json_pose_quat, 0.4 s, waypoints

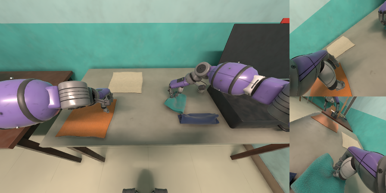R 574 -182 58, 0 0 -100, 29 96 0, 2, tips 14 34 125, 20 51 126, 2 51 127, -13 47 122. L 449 181 124, 1 0 -100, -100 0 -1, 50, tips 15 -15 124, 21 -79 125, 4 -79 125, -13 -80 122. Base. Head 0 49. Camera 161 0 520, 66 0 -75, 0 -100 0
{"right": {"position": [0.574, -0.182, 0.058], "rotation": [0.002, 0.146, 0.989, -0.001], "gripper": 0.002, "thumb": [0.014, 0.034, 0.125], "index": [0.020, 0.051, 0.126], "middle": [0.002, 0.051, 0.127], "ring": [-0.013, 0.047, 0.122]}, "left": {"position": [0.449, 0.181, 0.124], "rotation": [0.004, -0.707, 0.707, -0.004], "gripper": 0.050, "thumb": [0.015, -0.015, 0.124], "index": [0.021, -0.079, 0.125], "middle": [0.004, -0.079, 0.125], "ring": [-0.013, -0.080, 0.122]}, "base": [0.000, 0.000, 0.000], "head": [0.001, 0.852]}

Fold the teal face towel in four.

{"right": {"position": [0.572, -0.188, 0.102], "rotation": [0.002, 0.128, 0.992, -0.001], "gripper": 0.000, "thumb": [0.018, 0.067, 0.111], "index": [0.019, 0.032, 0.117], "middle": [0.004, 0.041, 0.120]}, "left": {"position": [0.449, 0.181, 0.123], "thumb": [0.015, -0.014, 0.124]}}
